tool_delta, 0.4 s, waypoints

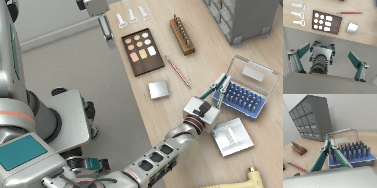R 124 884 519, 58 8 81, 82 0 -58, 6. L -234 742 657, 0 100 0, 30 0 -96, 144. Camera 970, -14 86 48, 99 16 0

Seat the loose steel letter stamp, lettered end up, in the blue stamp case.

R496500500500500500494 L500500500
